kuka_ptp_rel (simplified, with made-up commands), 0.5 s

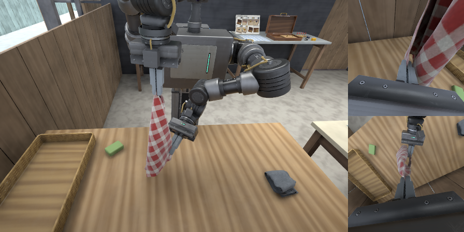R joints 142 -2 -134 66 -77 64 154, 561 -121 457, 0 0 -100, 17 98 0, 2. L joints 98 0 -113 116 -53 -67 -14, 538 -83 193, 79 -45 -42, -49 -87 0, 2. Torso joints 727. Base. Camera 966 -69 683, -79 -1 -61, -4 100 3

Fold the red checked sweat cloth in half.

R: PTP_REL {A1 -2.21, A2 13.07, A3 12.10, A4 12.25, A5 4.75, A6 -9.39, A7 1.88}
R: GRIP(0.0)
L: PTP_REL {A1 7.77, A2 6.74, A3 3.42, A4 4.85, A5 -0.21, A6 18.71, A7 -10.89}
L: GRIP(0.5)
